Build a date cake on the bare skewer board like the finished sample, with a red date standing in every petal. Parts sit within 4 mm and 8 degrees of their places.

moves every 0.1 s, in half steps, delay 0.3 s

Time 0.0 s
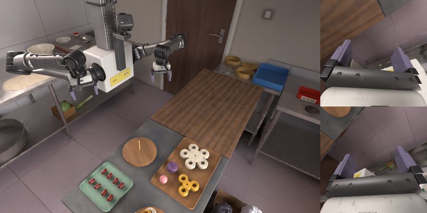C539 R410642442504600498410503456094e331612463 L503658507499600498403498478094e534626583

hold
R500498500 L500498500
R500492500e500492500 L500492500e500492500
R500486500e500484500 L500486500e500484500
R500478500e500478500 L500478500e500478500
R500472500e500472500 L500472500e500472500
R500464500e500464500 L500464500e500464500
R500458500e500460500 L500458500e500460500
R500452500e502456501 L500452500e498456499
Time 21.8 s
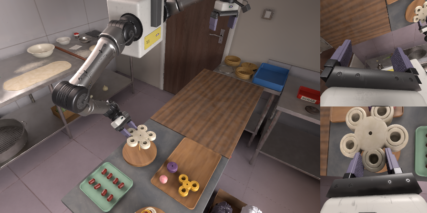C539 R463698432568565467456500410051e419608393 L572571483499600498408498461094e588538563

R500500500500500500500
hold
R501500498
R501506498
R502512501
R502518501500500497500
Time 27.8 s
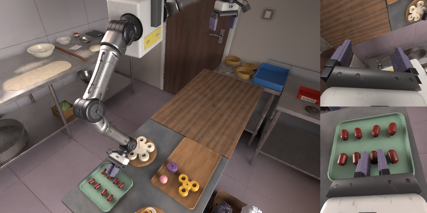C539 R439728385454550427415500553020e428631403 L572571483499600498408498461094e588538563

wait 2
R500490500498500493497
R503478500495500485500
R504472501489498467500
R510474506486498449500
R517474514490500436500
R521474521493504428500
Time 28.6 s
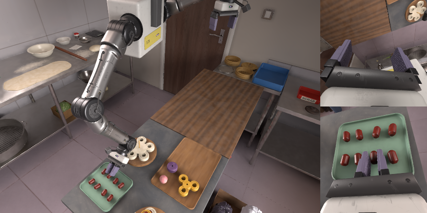C539 R439725385458552425416509553019e425627401 L572571483499600498408498461094e588538563

R525476527499506425500
R526480531506508423500
R529482533514510425500
R530484536523512427500
R530488539530514431500e491468489
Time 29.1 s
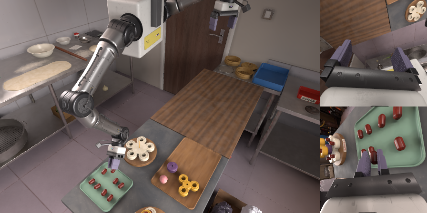C539 R445718391493563422441560554019e417617399 L572571483499600498408498461094e588538563

R530490542538518435500
R532492543544522440500
R530494545550524448500
R530496547555526455500
R530500547558530463500
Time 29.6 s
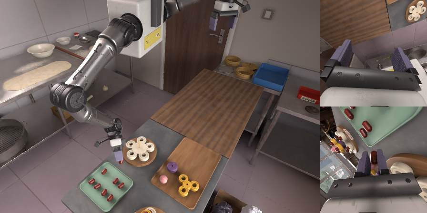C539 R452714400525573437489567573019e414610397 L572571483499600498408498461094e588538563

R527504545555530473500
R521506540548526481500
R513510527536520489500
R507512514525514495500
R503508505513508498500
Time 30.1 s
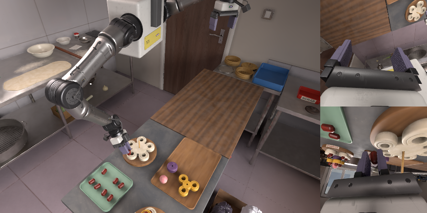C539 R461714414544584470533516593019e413605395 L572571483499600498408498461094e588538563

R502502501
hold
hold
R500510500
R500518500
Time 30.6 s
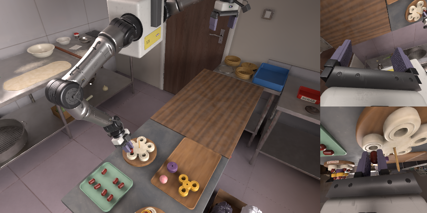C539 R462716417545587479542500591019e413606396 L572571483499600498408498461094e588538563

R502518501
R500514500500498500509
R500508500
hold
hold
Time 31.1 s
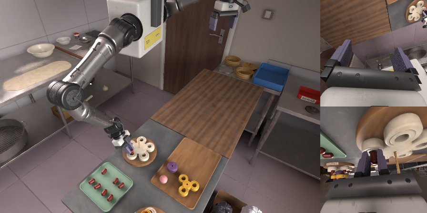C539 R462719417546587479541500591019e412609397 L572571483499600498408498461094e588538563

hold
hold
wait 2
R498486499497498500500
R497474495490494502500
R486474485474482506500
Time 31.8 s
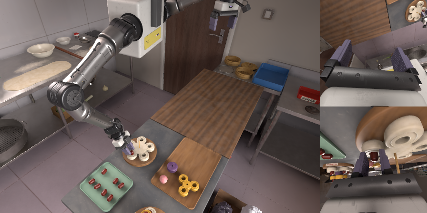C539 R462720417546587479541500591028e412609397 L572571483499600498408498461094e588538563

R474482475455472512500
R465490470445466521500
R463494466441464528500
R462496465442466537500e505514504
R459496465444470544500
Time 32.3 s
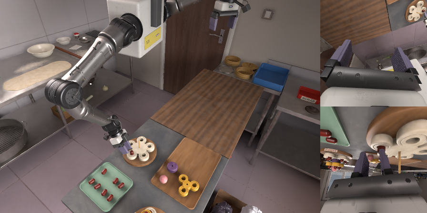C539 R457714412543582462521531593028e412606396 L572571483499600498408498461094e588538563

R459498465447474552500
R459502468453476560500
R461504469461478564500
R461504469465480568500
R461506472473484571500
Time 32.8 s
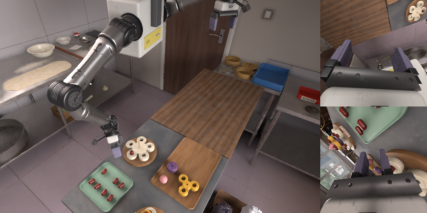C539 R447713404527572436478569569028e413610397 L572571483499600498408498461094e588538563

R463508473480488575500
R464510474487490576500
R464512477494490577500
R469514484501494569500
R478516489504498559500
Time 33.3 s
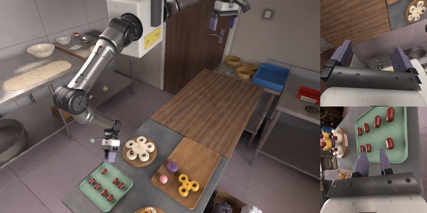C539 R436715395490559420422546543028e415617400 L572571483499600498408498461094e588538563

R487514494506498545500
R494510498505498528500
R498506499503500515500
hold
hold
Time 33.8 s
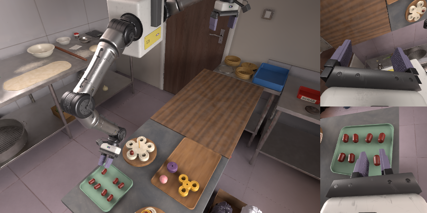C539 R430719392466550421408502540028e419623402 L572571483499600498408498461094e588538563

hold
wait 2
R500506500500502500497
R500514500498504499500
R500518500
R500520500
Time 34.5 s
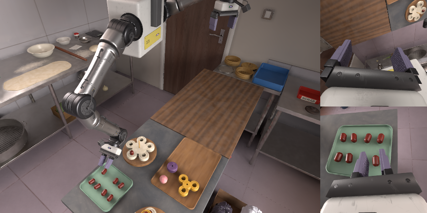C539 R430719392465550421409499540028e420624402 L572571483499600498408498461094e588538563

R500522500e510514504
R500524500
R503520500
R500514500503500500497
R500508500
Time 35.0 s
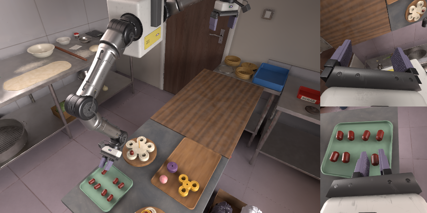C539 R430725392464549421409500542025e422629404 L572571483499600498408498461094e588539563

R500504500500500500497
hold
R500502500500500500497
hold
R500502500500500500497
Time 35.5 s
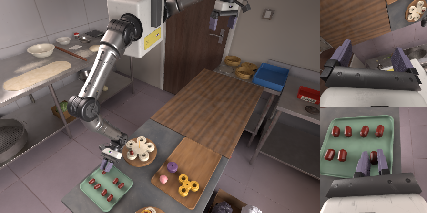C539 R430728392463550421409500542020e422630405 L572571483499600498408498461094e588538563

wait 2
R502490501498500493497
R503476503499500483500
R506468505496498465500
R513468509493498447500
R520470523497500434500
R528470532502502428500
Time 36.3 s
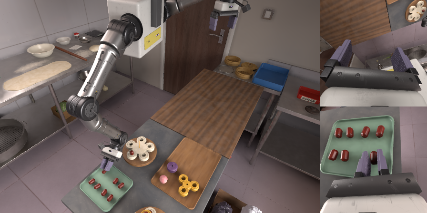C539 R431724392468552421410509542019e420626403 L572571483499600498408498461094e588539563

R531474537510504427500
R533478542516506427500
R535482546525508429500
R535486548532510432500
R536488550539514436500
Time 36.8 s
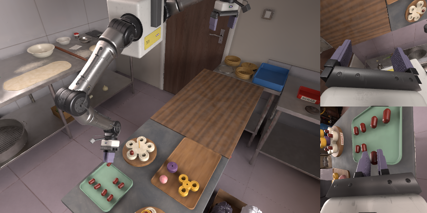C539 R438716400504563422434560545019e413617400 L572571483499600498408498461094e588539563

R538490554547516440500
R537494555553520448500
R535496557556522456500
R536498560561526466500
R537500561563528473500
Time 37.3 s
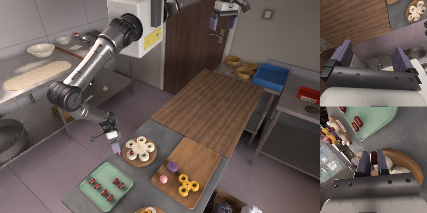C539 R447713412535573441478567570019e411611399 L572571483499600498408498461094e588539563

R533506557560528480500e508496494
R526512549552524489500
R518514531538518496500
R508514518524514500500
R503510508513508500500
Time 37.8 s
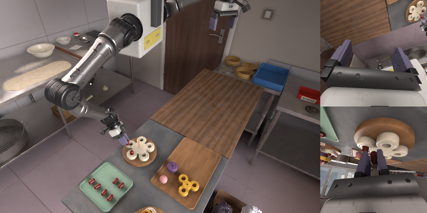C539 R456713429549584475515521597019e411608398 L572571483499600498408498461094e588538563

hold
hold
R498498499500498500500
hold
R500500500
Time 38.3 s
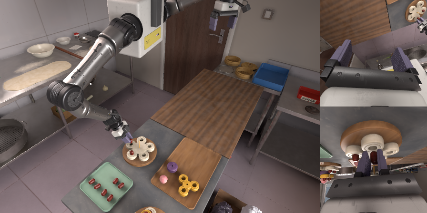C539 R459716433548587487526500597019e412610398 L572571483499600498408498461094e588538563

R500502500
R500510500
R500518500
R500518500
R500514500500500500509
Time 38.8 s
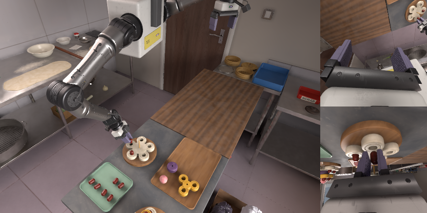C539 R459716433548587488525500597019e412610398 L572571483499600498408498461094e588538563

R501508498
hold
R500500500
hold
hold
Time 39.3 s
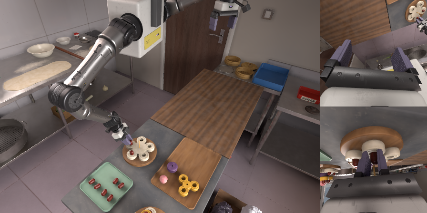C539 R459720433548587488525500597019e411613399 L572571483499600498408498461094e588538563

hold
hold
R497484497496500499500
R494470489489498501500
R480470465470490504500
R467476443451484508500
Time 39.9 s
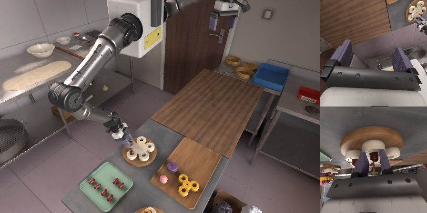C539 R459718433549586487525501597028e411612399 L572571483499600498408498461094e588538563

R455484427440484517500
R450490420437484527500
R449494419439486540500
R448496423444490549500
R449500427453492557500
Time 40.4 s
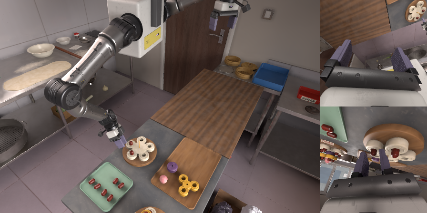C539 R450713418542580456509545589028e410607398 L572571483499600498408498461094e588538563

R449502430461496564500
R450502433470498569500
R451504437480500572500
R452506440490504576500e522512493
R453510441500506577500
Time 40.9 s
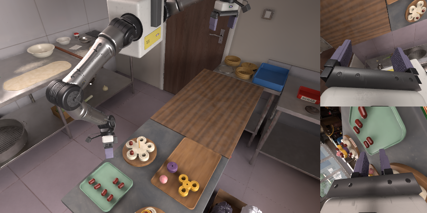C539 R435712398505568427469571563028e412609398 L572571483499600498408498461094e588538563

R455512445510508574500
R455514451517510573500
R463518460522510564500
R472522471524508552500
R483522483521508537500
